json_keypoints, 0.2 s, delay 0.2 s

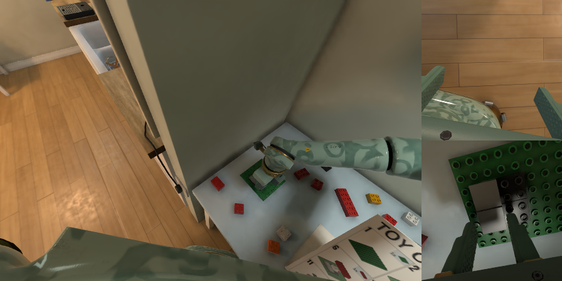R 400 -138 780, 0 -1 -100, 71 -70 0, 37. L -59 315 513, -20 30 -93, 84 55 0, 110. Base. Camera 139 12 1362, 58 10 -81, 16 -99 0
{"right": {"points": [399.9, -137.1, 900.3, 379.3, -118.1, 780.2, 419.7, -157.7, 780.3]}, "left": {"points": [-34.9, 278.2, 624.4, -4.5, 350.2, 512.6, -113.2, 279.0, 512.7]}, "base": [0.0, 0.0, 0.000]}

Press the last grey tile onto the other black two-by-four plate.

{"right": {"points": [400.3, -137.0, 898.0, 389.7, -127.8, 778.0, 410.3, -147.9, 778.1]}, "left": {"points": [-34.8, 278.2, 624.4, -4.3, 350.3, 512.5, -113.1, 279.1, 512.6]}}
